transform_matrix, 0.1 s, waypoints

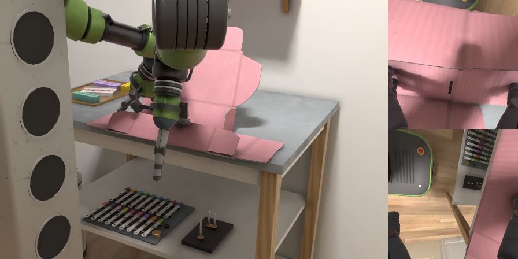R 310 -53 768, 23 6 -97, 94 25 24, 126, tips 0 -102 128, 12 103 129, -12 109 122. L 465 112 758, 8 0 -100, -7 100 -1, 126, tips 0 104 126, 12 -102 129, -12 -101 129. Base. Camera -512 -556 1170, 83 45 -34, 48 -88 2
right matrix: -0.259 0.938 0.232 0.310 0.966 0.251 0.062 -0.053 0.000 0.240 -0.971 0.768; gripper: 0.126; thumb: 0.000 -0.102 0.128; index: 0.012 0.103 0.129; middle: -0.012 0.109 0.122
left matrix: -0.994 -0.065 0.082 0.465 -0.066 0.998 -0.004 0.112 -0.082 -0.009 -0.997 0.758; gripper: 0.126; thumb: 0.000 0.104 0.126; index: 0.012 -0.102 0.129; middle: -0.012 -0.101 0.129
base: 0.000 0.000 0.000

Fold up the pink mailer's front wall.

right matrix: -0.258 0.939 0.228 0.315 0.966 0.251 0.059 -0.052 -0.002 0.235 -0.972 0.747; thumb: 0.000 -0.104 0.126; index: 0.012 0.102 0.129; middle: -0.012 0.109 0.121
left matrix: -0.996 -0.053 0.072 0.461 -0.051 0.998 0.022 0.115 -0.073 0.019 -0.997 0.747; thumb: 0.000 0.103 0.126; index: 0.012 -0.098 0.131; middle: -0.012 -0.104 0.128
base: -0.001 0.000 0.000
